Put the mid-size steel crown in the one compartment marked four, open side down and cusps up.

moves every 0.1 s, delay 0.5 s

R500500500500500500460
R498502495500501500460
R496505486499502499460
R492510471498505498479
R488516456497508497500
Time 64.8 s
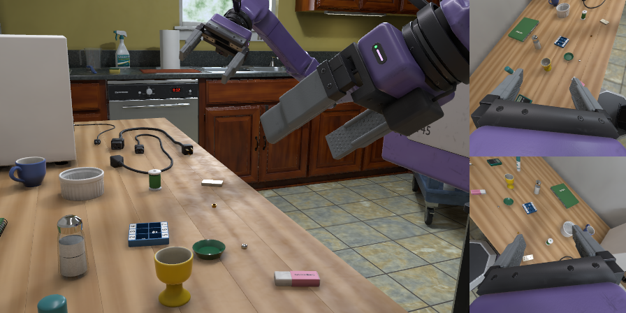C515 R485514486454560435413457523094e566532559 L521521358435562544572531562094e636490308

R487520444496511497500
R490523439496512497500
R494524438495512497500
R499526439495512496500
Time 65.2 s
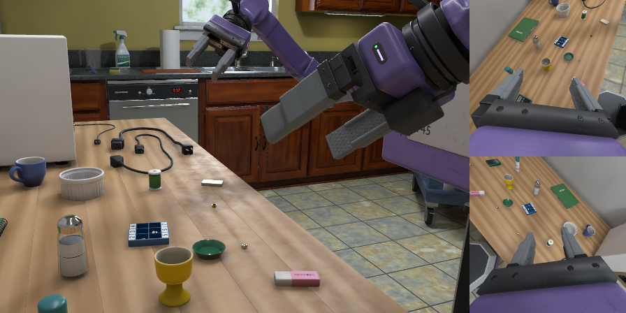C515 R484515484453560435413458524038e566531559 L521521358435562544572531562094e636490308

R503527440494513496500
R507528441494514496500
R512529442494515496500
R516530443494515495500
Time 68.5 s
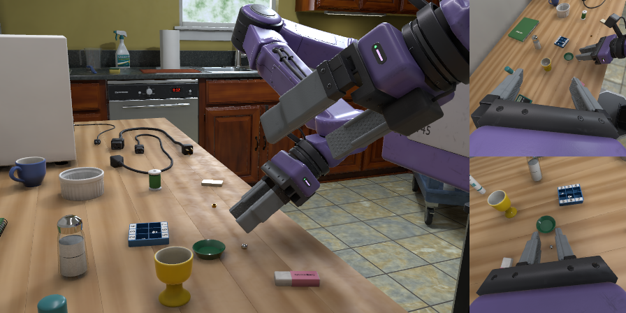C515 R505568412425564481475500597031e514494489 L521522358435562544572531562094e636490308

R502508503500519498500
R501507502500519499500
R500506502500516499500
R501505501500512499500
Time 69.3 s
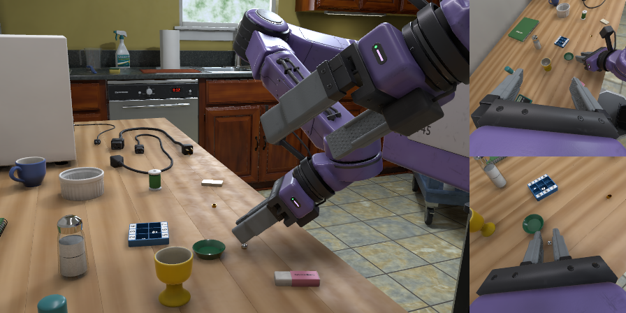C515 R506574413427566517522500597022e515498471 L521521358435562544572531562094e636490308

hold
hold
hold
hold
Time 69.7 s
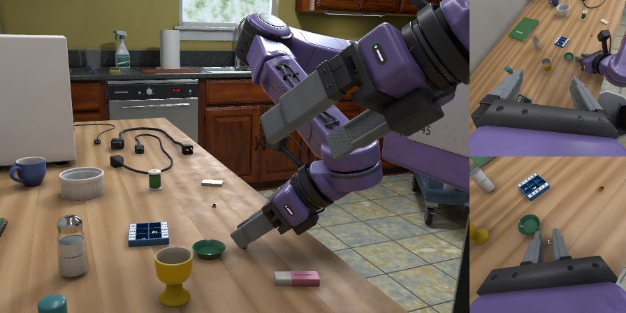C515 R506576414429566525533500594022e516500468 L521522358435562544572531562094e636490308

hold
R500500500500500500497
R500499500500500500496
R500499500500500500497
hold
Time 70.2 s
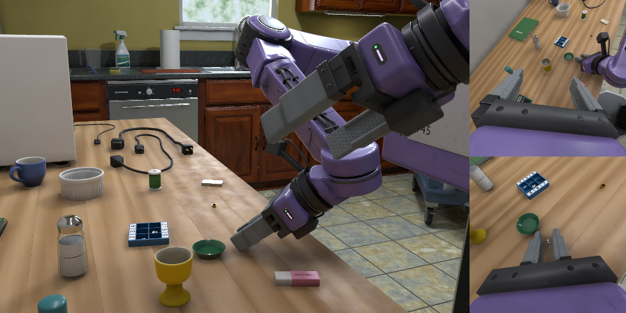C515 R506577414429566525533500594022e516501468 L521522358435562544572531562094e636490308

R501500500500500500497
hold
R500500500500500500497
R500500500
R500500500500500500497
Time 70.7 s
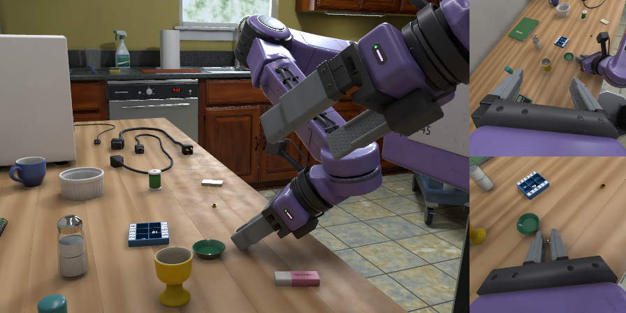C515 R506577414429566525533500594016e516501468 L521522358435562544572531562094e636490308

hold
hold
hold
hold
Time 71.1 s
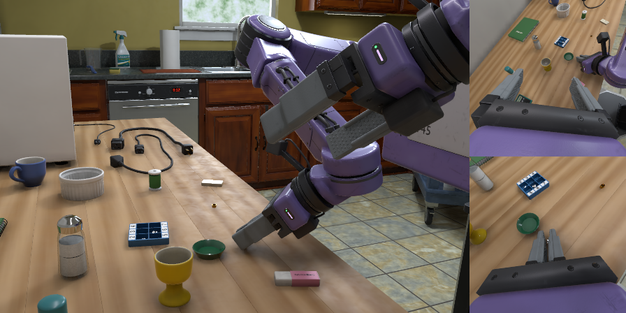C515 R506577414429566525533500594010e516501468 L521522358435562544572531562094e636490308

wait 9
R499502500
R499504501
R499506501
R498507501
R498508501
R498506501
R497498501500498498500
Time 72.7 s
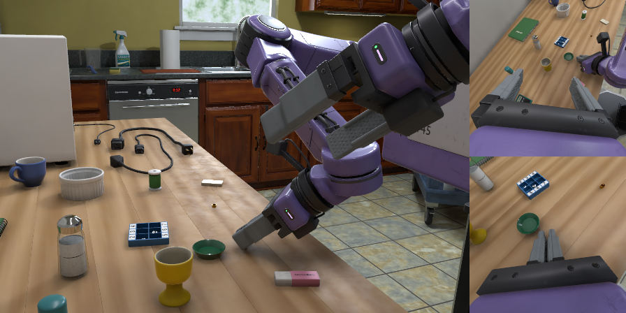C515 R506577413429566525533500594008e516501468 L521521358435562544572531562094e636490308

R494489502500496498500
R483479505500493499500
R472474509500490500500
R461477513500488500500
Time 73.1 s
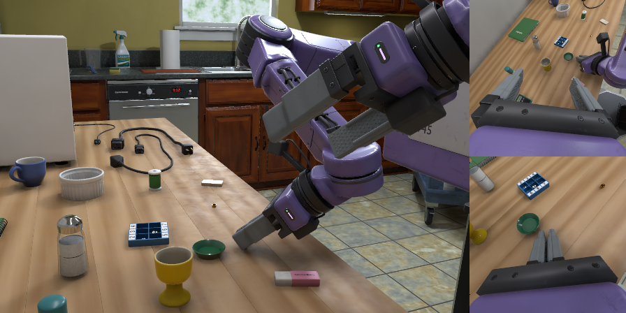C515 R506577413429565525533500594008e516501467 L521521358435562544572531562094e636490308

R454484515500487500500
R451491516500487500500
R451495515500487501500
R452498515500487501500
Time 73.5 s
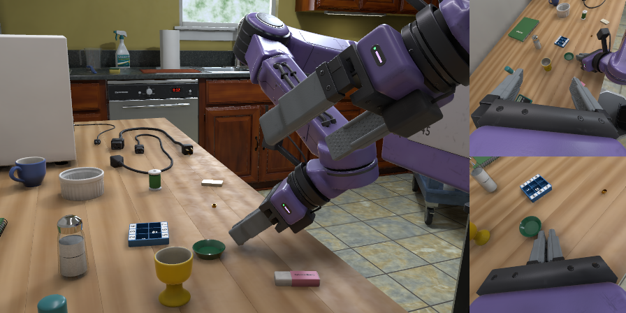C515 R504574414429566522529500596008e515499471 L520522357435562544572530562094e636490308

R453501515500487501500
R456505514500487500500
R462509513500489500500 L500500500
R474510509499492500500
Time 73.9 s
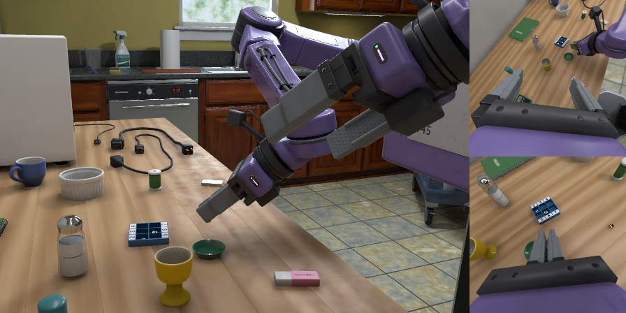C515 R489567418426567511515500599008e513496487 L521521358435562544572531562094e636490308

R485510505499495501500
R494507501
R498503500
R500500500500499500500
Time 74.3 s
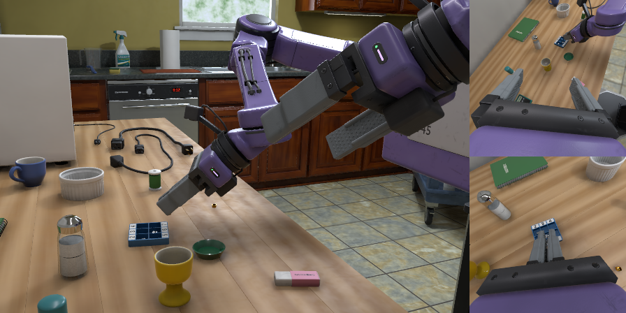C515 R472567423425566500499499600008e513499501 L521521358435562544572531562094e636490308

R500500500
hold
hold
hold
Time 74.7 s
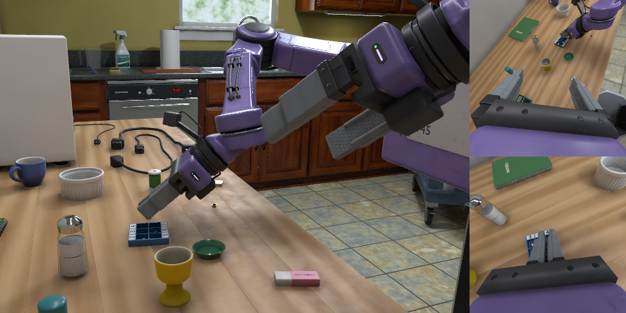C515 R465571426425566493491500600008e513503507 L521521358435562544572531562094e636490308

R496503500
R492506500
R492508500
R495507499
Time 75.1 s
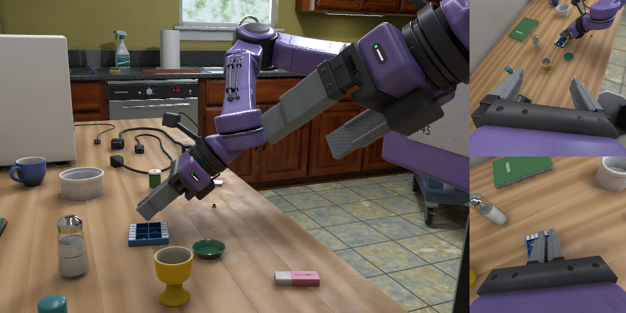C515 R465571426425566493490500600008e514503507 L521521358435562544572531562094e636490308

R499505500
R500504500
hold
hold
hold
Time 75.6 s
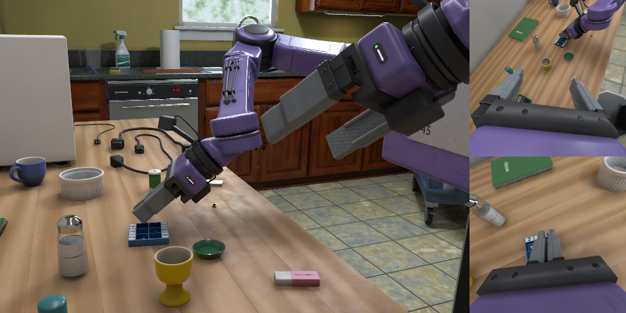C515 R462573426425566493490500600008e513504506 L521521358435562544572531562094e636490308

R500500500500500500520
hold
hold
hold
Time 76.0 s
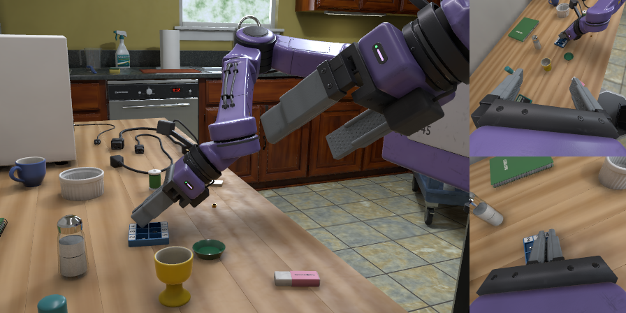C515 R462574425425566493490500600008e513505506 L521521358435562544572531562094e636490308

hold
hold
hold
R501496500
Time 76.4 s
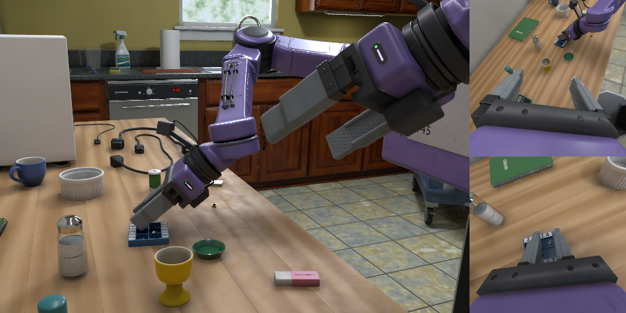C515 R462574425425566493490500600028e513505506 L521521358435562544572531562094e636490308

R502491500
R506483501
R511477501
R521474502
R529474502
R535478503
R536482503
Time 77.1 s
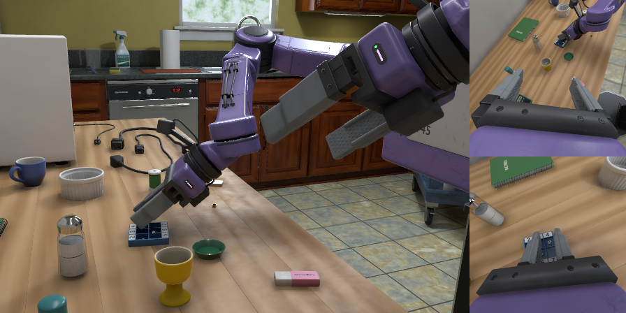C515 R462573425425566493490500600028e513504506 L521521358435562544572531562094e636490308

R531488503
R522493502
R511497501
hold
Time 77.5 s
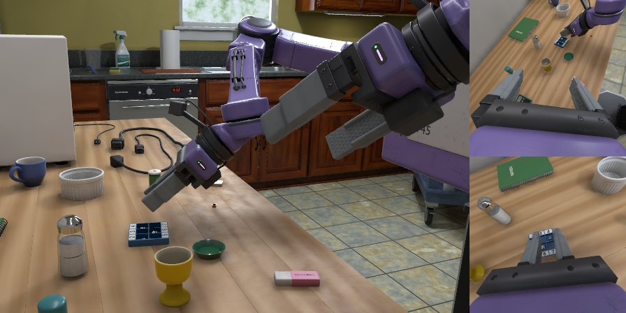C515 R469565426425566492490500599028e515500509 L521521358435562544572531562094e636490308

hold
hold
hold
hold
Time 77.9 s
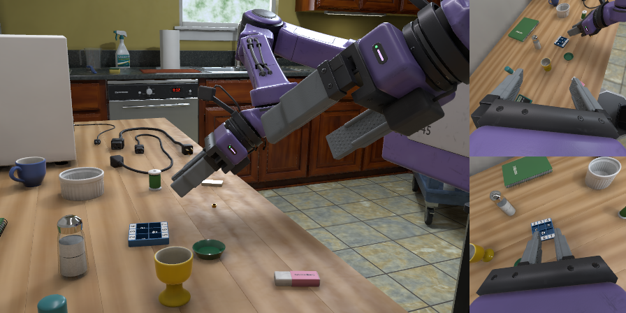C515 R480560427425566492490500599028e516495510 L521521358435562544572531562094e636490308

hold
hold
hold
hold
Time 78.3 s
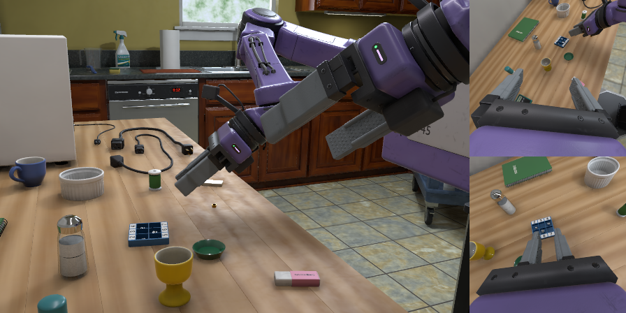C515 R481559427425566493490500600028e516495510 L521521358435562544572531562094e636490308

hold
hold
hold
hold
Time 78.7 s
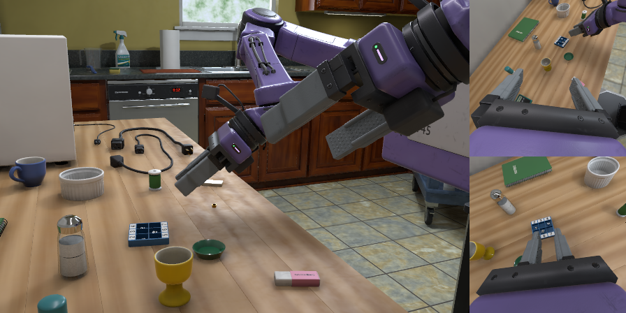C515 R481559427425566493490500600028e516495510 L521521358435562544572531562094e636490308

done
